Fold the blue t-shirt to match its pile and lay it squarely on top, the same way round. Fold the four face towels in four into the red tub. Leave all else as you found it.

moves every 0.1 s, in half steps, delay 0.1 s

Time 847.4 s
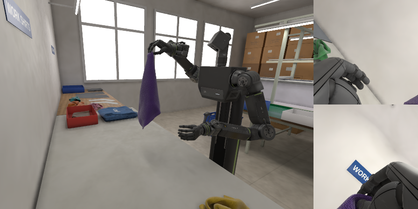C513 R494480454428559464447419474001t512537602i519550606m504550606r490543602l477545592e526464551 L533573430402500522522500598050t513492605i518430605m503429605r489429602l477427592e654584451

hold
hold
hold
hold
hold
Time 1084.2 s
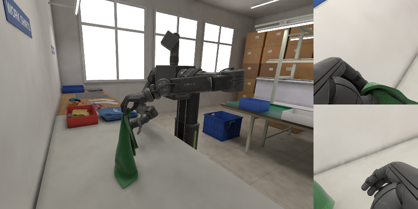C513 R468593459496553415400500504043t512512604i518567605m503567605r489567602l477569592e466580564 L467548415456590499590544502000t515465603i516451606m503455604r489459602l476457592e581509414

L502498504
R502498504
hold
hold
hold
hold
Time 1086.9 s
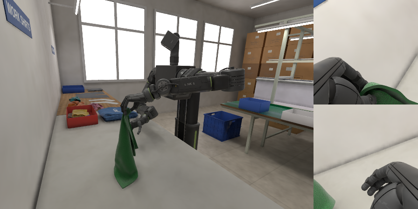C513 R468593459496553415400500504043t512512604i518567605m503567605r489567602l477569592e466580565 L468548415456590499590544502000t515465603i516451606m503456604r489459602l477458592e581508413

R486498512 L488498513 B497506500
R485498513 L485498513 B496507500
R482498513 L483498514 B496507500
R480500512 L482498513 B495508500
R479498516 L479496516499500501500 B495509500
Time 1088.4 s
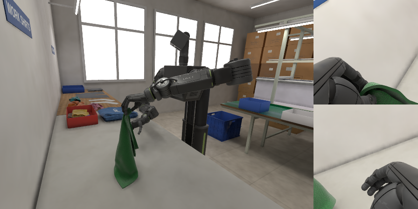C513 R469593459496553415400500504043t512512604i518567605m503567605r489567602l477569592e474576567 L468548415456590499590544502000t515465603i516451606m503456604r489459602l477458592e579500400

R462498525e478484526 L464498526 B491515500
R462498525e478482526 L464498526 B491515500
R462498525e478482526 L464498526 B491516500
R462500525e482482527 L464498526 B491516500
R461500526e482482527 L461498526 B491516500
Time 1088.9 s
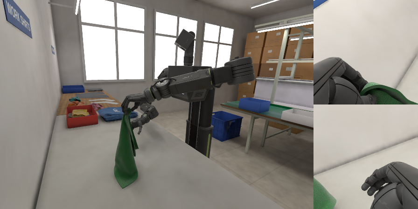C513 R469593459496553415400500504043t512512604i518567605m503567605r489567602l477569592e478573568 L468548415456590499590544502000t515465603i516451606m503456604r489459602l477458592e578499395

R461498526 L461496526 B491515500
R460498528 L461498529 B491515500
R461498526 L461498526e449488507 B491515500
R462498525 L464498526e449484510 B491516500
R462500525 L464498526e451482511 B491515500
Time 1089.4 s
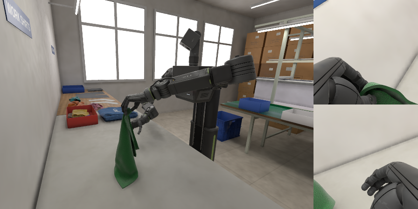C513 R469593459496553415400500504043t512512604i518567605m503567605r489567602l477569592e483570569 L468548415456590499590544502000t515465603i516451606m503456604r489459602l477458592e576498392

R464500523 L464498523e449486512 B491515500
R465498525 L465498525e452486512 B492514500
R465498525 L465498525e454488514 B492514500
R467498523 L467498523e456488514 B492514500
R468500522 L468498522e458490515 B492513500
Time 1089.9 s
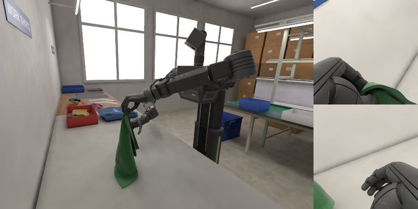C513 R469593459496553415400500504043t512512604i518567605m503567605r489567602l477569592e488566570 L468548415456590499590544502000t515465603i516451606m503456604r489459602l477458592e574495390

R469498520 L469496520e458490515 B493513500
R471498519 L471498522e461492515 B493512500
R469498520 L472498520e464492515 B493512500
R474498519 L475498518e466492515 B494510500
R476498519 L476496519e469492515 B495510500
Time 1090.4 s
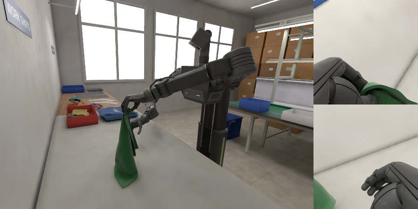C513 R469593460496553415400500504043t512512604i518567605m503567605r489567602l477569592e493563570 L468548415456590499590544502000t515465603i516451606m503456604r489459602l477458592e573493389

R476498516 L476498516e469494515 B495509500
R478500515 L479500516 B495509500
R482498513 L482498513 B495508500
R485498513 L486498512 B496507500
R487498510 L487498510 B496506500
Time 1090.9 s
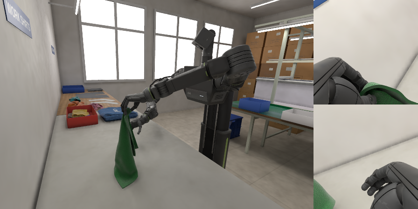C513 R469593460496553415400500504043t512512604i518567605m503567605r489567602l477569592e496561570 L468548416456590499590544502000t515465603i516451606m503456604r489459602l477458592e572492389

R487500510 L487498510 B497505500
R490500507 L489498509 B498504500
R492498506 L493498507e486494509 B499503500
L494498506 B499502500
R496498504
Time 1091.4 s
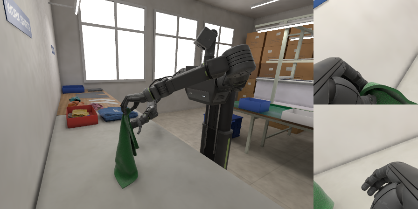C513 R468593460496553415400500504043t512512604i518567605m503567605r489567602l477569592e498560570 L467548416456590499590544502000t515465603i516451606m503456604r489459602l477458592e572491389

hold
hold
hold
hold
hold
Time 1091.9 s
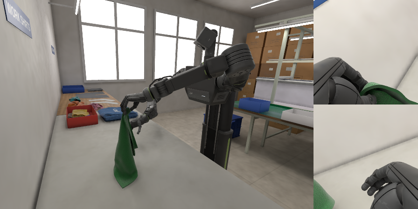C513 R468593460496553415400500504043t512512604i518567605m503567605r489567602l477569592e498560570 L467548416456590499590544502000t515465603i516451606m503456604r489459602l477458592e572491389

hold
hold
hold
hold
hold
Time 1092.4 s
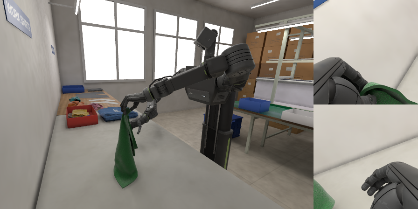C513 R468593460496553415400500504043t512512604i518567605m503567605r489567602l477569592e498560570 L467548416456590499590544502000t515465603i516451606m503456604r489459602l477458592e572491389

hold
hold
hold
hold
hold
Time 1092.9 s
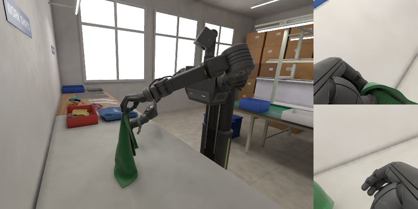C513 R468593460496553415400500504043t512512604i518567605m503567605r489567602l477569592e498560570 L467548416456590499590544502000t515465603i516451606m503456604r489459602l477458592e572491389

hold
hold
hold
hold
hold
R515500487499506501500t500501500i500499500m500498500r500499500l500499500
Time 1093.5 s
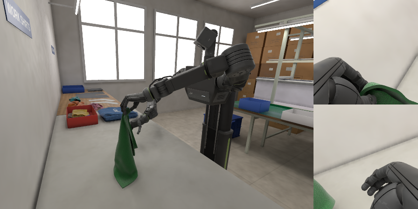C513 R468593460496553415400500504043t512512604i518567605m503567605r489567602l477569592e498560570 L467548416456590499590544502000t515465603i516451606m503456604r489459602l477458592e572491389

R528502471497512500500t500505500i500498500m500499500r500498500l500497500
R536504460497518500500t500502500m500498500l500499500
R539506457497520500500t500505500i500497500r500497500l500497500
R536506457496522502500t501511498i500494499m500496499e524542437
R534506458496520502500t500501500i500499500m500499500r500498500
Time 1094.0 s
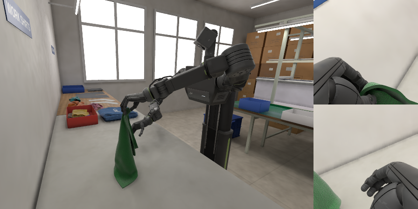C513 R474594452485551415401500517030t513520604i517562605m503564605r489564602l477565592e502568561 L467548416456590499590544502000t515465603i516451606m503456604r489459602l477458592e572491389

R532506458494520500500t500505499i500497500m500497500
R527506460496518502500t500496501i500500501r500498500l500499500e537540441
R523506461496518502500t500502500i500499500m500499500l500498500e547544442
R522508463496516502500t500498500i500499500m500498500r500498500l500499500e555544445
R519508466496516502500t500499500m500499500l500498500e555540445
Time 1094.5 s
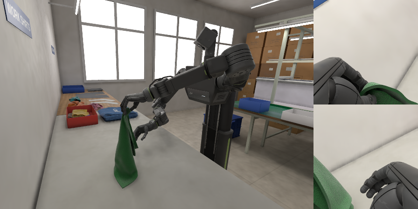C513 R478596445475549416404500528029t513520604i517561605m503562605r489562602l477564592e510576550 L467548416456590499590544502000t515465603i516451606m503456604r489459602l477458592e572491389

R516508469496516502500e550532448
R512506479e535520461
hold
hold
hold
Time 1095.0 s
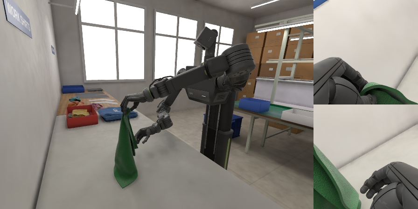C513 R480597440469547417406500535030t513518604i517560605m503561605r489561602l477563592e517580543 L467548416456590499590544502000t515465603i516451606m503456604r489459602l477458592e572491389

hold
hold
R497500492500504500500
R497502483500508500500t500499500i500501500l500501500e518508470
R492504476500512500500
R492506476500512500500m500501500r500501500
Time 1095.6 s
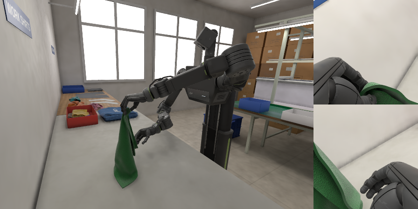C513 R479597438467547418407500538031t513518604i517561605m503561605r489561602l477563592e518581539 L467548416456590499590544502000t515465603i516451606m503456604r489459602l477458592e572491389

R491506478500512500500
R488506480500512500500
R486506483500510500500
R480506486500508500500
R480508486
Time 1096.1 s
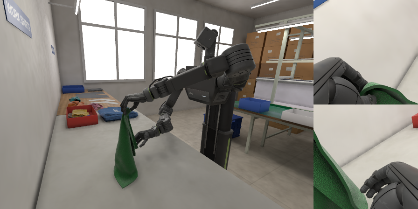C513 R476599434461547421411500545032t513517604i517561605m503562605r489562602l477563592e520581532 L467548416456590499590544502000t515465603i516451606m503456604r489459602l477458592e572491389

R479508488500504500500
R479508488499504501500
R480506489499504501500r500499500
R481506493m500499500
R484506496500502500500m500501500r500498500l500499500
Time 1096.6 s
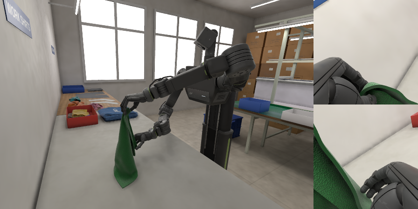C513 R471601431458547422412500547032t513517604i517561605m503562605r489561602l477563592e520580528 L467548416456590499590544502000t515465603i516451606m503456604r489459602l477458592e572491389

R487504502t500505500i500497500m500499500r500495500l500495500
R487504505t501511498i500495499m500498499
R492500506t501514497i500493499m500496499l500496500
Rt501510498m500496499r500497500l500497500
Rt500502500i500498500r500497500l500497500
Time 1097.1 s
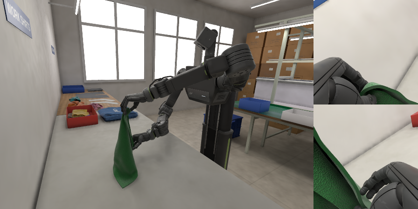C513 R469602431458547422412500548014t514530602i517555604m503558604r489556602l477558592e519579528 L467548416456590499590544502000t515465603i516451606m503456604r489459602l477458592e572491389

Rt500497501m500498500r500497500l500496500
Rm500499501r500497500
Rt499496501
Rr500498500l500499500
Rt499497501i500501501l500499500
Rt500498501
Rr500499500l500499500
Ri500499500m500499500l500499500
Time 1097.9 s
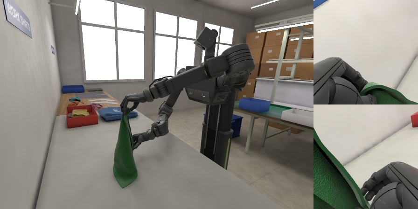C513 R469602431458547422412500548019t513524604i517555605m503556605r489552602l477553592e519579528 L467548416456590499590544502000t515465603i516451606m503456604r489459602l477458592e572491389

Rr500499500l500499500
Rr500501500
Rt500501500i500498500m500499500r500503500l500503500
Rt500505499i500497499r500499500l500499500
Rt501513496i500493498m500497499
Rt502519493i500490497m500495498r500497500
Rl500498500
Rt501511496i500494498m500496499r500498500
hold
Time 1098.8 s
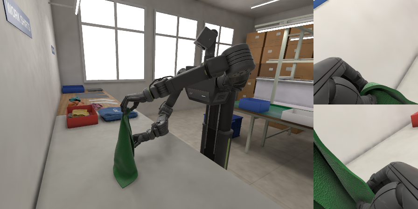C513 R469602431458547422412500548001t514536601i518549604m503551603r489550602l477551592e519579528 L467548416456590499590544502000t515465603i516451606m503456604r489459602l477458592e572491389

Ri499493498m500498500l500499500
Rt501510496i499492497m500497499r500498500l500498500
hold
Ri500491497l500498500
Rt501510496r500499500
Rm500497500
Rt501511496i499490497r500499500l500499500
hold
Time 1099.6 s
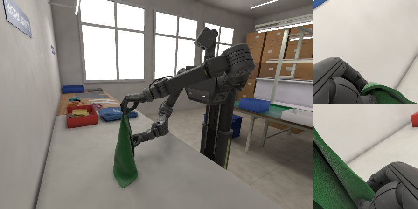C513 R469602431458547422412500548000t514537602i518549605m503549604r489546602l477548592e519579528 L467548416456590499590544502000t515465603i516451606m503456604r489459602l477458592e572491389

Rt501511495m501497499r500499500l500498500
Rt501512495i499489496m501496499r500498500
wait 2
Rt501513494i500488496l500499500
R499494504503498500500r500499500 L501494501
R495484511507496501500m500496498 L503488500500498500500
R490472519510492504500e475490520 L504480498501496499500
R488464524513490504500t501514494l500499500e467488529 L507476498500494497500
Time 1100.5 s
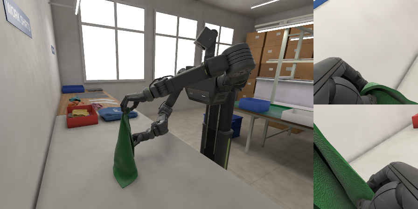C513 R468599432459549423411497545000t514537602i518549605m504548604r489544602l477546592e518579529 L467547415456590499590544504000t515465603i516451606m503456604r489459602l477458592e572490390

R488458527516486504500 L510474498500494497500
R488456530517486505500m500496499 L511474500500494497500
R488454530520484505500r500499500 L513474498500494497500
R488452533521484507500 L516476498500492497500
R489450534521484507500i499487495 L517478500501492496500
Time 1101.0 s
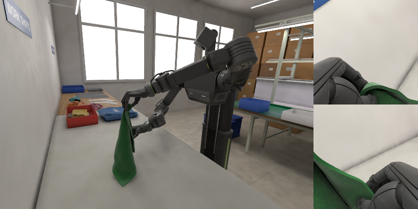C513 R466592438465557426407490536000t515537603i518549605m503547604r489543602l477545592e511576536 L469542414458591497590542507000t515465603i516451606m503456604r489459602l477458592e574484391

R492450537523482508500 L518478501501492496500
R492448540523482508500 L521480504500492494500
R494448541524482507500t500514493e456466541 L523482505498490496500
R495448540526480508500l500499500 L524484507500490494500
R497446541526480508500 L526486508501490496500
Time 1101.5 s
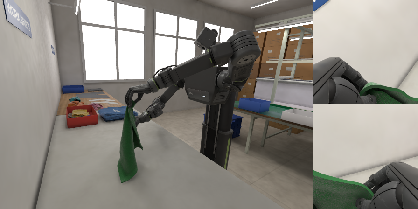C513 R464581446471569433404479520000t515537602i519549605m503546604r489543602l477544592e503571545 L474538415461592495591539514000t515465603i516451606m503456604r489459602l477458592e576479392

R498446542526480508500 L528488508501490496500
R501446542527480507500 L530490509501490496500
R502446544528478508500 L531492511501490496500
R505448544528478508500 L533494512501490496500
R505448544527478509500e461446538 L533496515501490496500
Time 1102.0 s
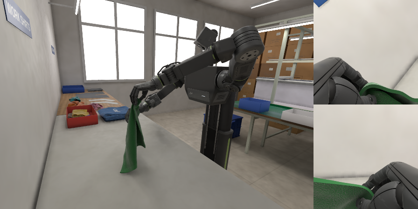C513 R464570455476579444404472501000t515538602i519549605m503546604r489543602l477544592e496563553 L480537416464593493591536521000t514465603i516451606m503456604r489459602l477458592e579476393

R509446539527478509500e446416539 L534498516500490494500
R509448539527478509500e432378542 L534500519500490494500
R509450542528480508500e436370541 L536504520500490494500
R509454545527482507500e451382539 L536506520501490496500
R512456545528482505500e468402536 L537508522501490496500
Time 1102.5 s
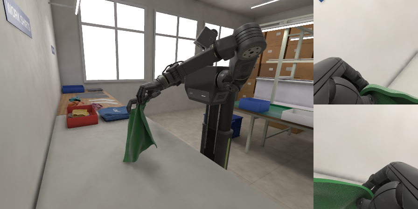C513 R466561464478587456407467481000t515538602i519549605m503546604r489543602l477544592e484542561 L486538420468594491590533528000t514465603i516451606m503456604r489459602l477458592e581474393

R515458542527480507500e479414533 L539510523501490496500
R518458539526480505500e486424529 L537512525501492496500t501482492
R519462538524482507500m500497499e491430527 L537514525501492496500e498514493
R519464535524482507500e493436524 L537516525501492496500e497522489
R521466534524482507500e498440523 L537516525501492496500i501514495e494520492
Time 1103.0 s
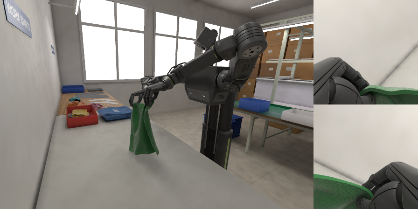C513 R469554471479592468412468465000t515538602i519549605m503545604r489543602l477544592e481527568 L493540424471595490589531533000t514465604i516451606m503455604r489459602l477458592e581475393

R522468532523484505500t500514493e499444518 L534518525500492497500
R523472531520484505500r500499500e502448518 L534518525500492497500i500514495
R525474529518486504500e502452518 L533518526500494497500
R523478528518486504500e503458517 L533518526500494497500r500501500
R523480525517488505500e503458514 L533520526500494497500e486500503
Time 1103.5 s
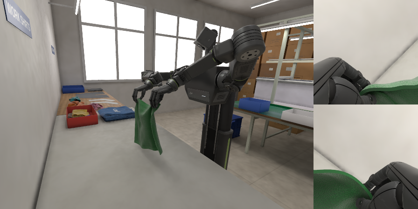C513 R473548478478595479418471451000t515538602i519549605m503545604r489542602l477544592e481516572 L500544429474596489588529538000t515464604i518452606m503456604r489459602l477458592e579476393

R520482522514490505500e503464514 L529518522
L520512514501496499500
R507494507506496500500 L510504507501498499500
R504498501
hold
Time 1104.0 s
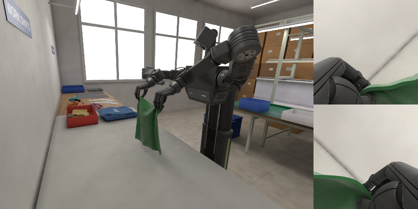C513 R475547481477596485421472446000t515538602i519549605m503545604r489542602l477544592e482512573 L503546432475596489587527540000t515464604i518452606m503456604r489460602l477458592e577476393

hold
hold
hold
hold
L503500500
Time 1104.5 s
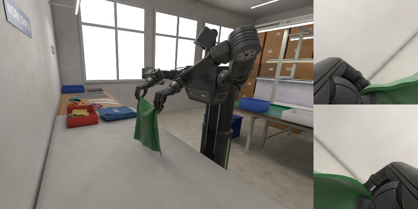C513 R475546481477596485421473445000t515538602i519549605m503545604r489542602l477544592e482511573 L503546432475596489588527540000t515464604i518452606m503456604r489460602l477458592e577476393

hold
hold
hold
hold
L503498500
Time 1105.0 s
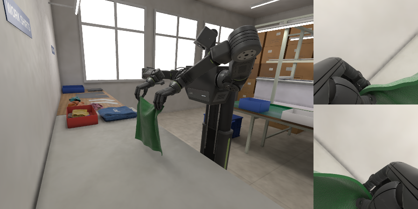C513 R475546481478596485421473445000t515538602i519549605m503545604r489542602l477544592e482511573 L503546432475596489588527540000t515464604i518452606m503456604r489460602l477458592e577476393

hold
hold
hold
hold
hold
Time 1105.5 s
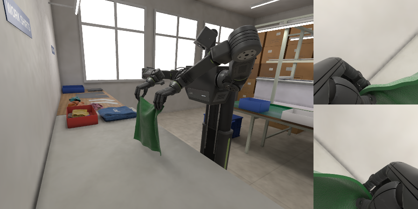C513 R475546481478596485421473445000t515538602i519549605m503545604r489542602l477544592e482511573 L503546432475596489588527540000t515464604i518452606m503456604r489460602l477458592e577476393

hold
hold
hold
hold
hold
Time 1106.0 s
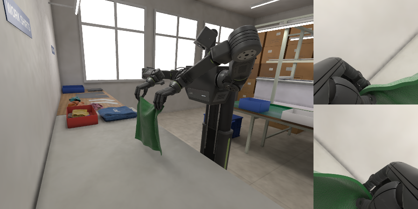C513 R475546481478596485421473445000t515538602i519549605m503545604r489542602l477544592e482511573 L503546432475596489588527540000t515464604i518452606m503456604r489460602l477458592e577476393

R511498483e492484476 L511498483
R516498466499500501500e488466452 L516500466
R523498450e484450432 L523500450
R524498443e486446428 L527500443499500501500
R527500443e490448424 L528500441
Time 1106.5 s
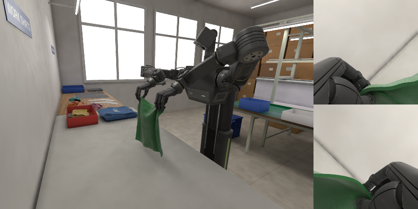C513 R478547474477596484421472446000t515538602i519549605m503545604r489542602l477544592e480505565 L506546425475596489587528540000t515464604i518452606m503456604r489460602l477458592e585478389

R529500444e493450424 L529500444
R527500446e497454422 L529500444
R529498444499500501500e501456421 L529498444
R530498446e505456422 L530498443
R531498444e508462422 L531498444
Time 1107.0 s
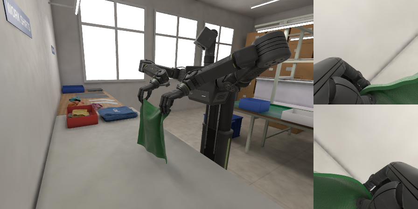C513 R483547462477596484421472446000t515538602i519549605m503545604r489542602l477544592e479495549 L511547413474596488587528539000t515464604i518452606m503456604r489460602l477458592e599482384

R534498444e512464421 L533498446499500501500
R534500444e517464419 L533500446
R534498444499500501500e522460419 L534500444
R536500445e528456422 L536498443
R537498444e534458421 L537500444499498501500
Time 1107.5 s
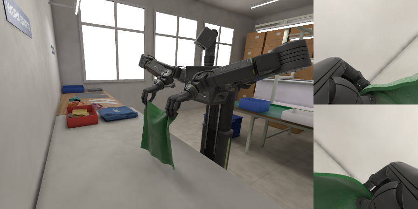C513 R490547450476596484421471446000t515538602i519549605m503545604r489542602l477544592e483487533 L518547401474596488587529539000t515464604i518452606m503456604r489460602l477458592e614489382

R538500445e537462424 L537498444
R540498444e534474427 L540498444
R538498445499500501500e531488430 L540498444
R541498445e528500433 L541500445
R543500447e527506434 L541500445499500501500
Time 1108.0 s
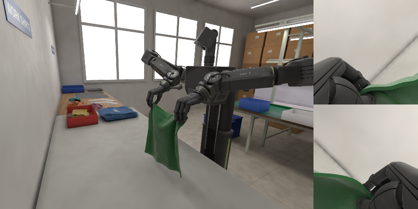C513 R498547438475595483421470446000t515538602i519549605m503545604r489542602l477544592e490482518 L526547389473596487587530540000t515464604i518452606m503456604r489460602l477458592e630502382

R544500445e530508434 L544498445
R545500444499498501500e531510436 L544498445
R548500444e537508436 L547500445
R546500447e540504441 L546500447
R533498463 L533498463
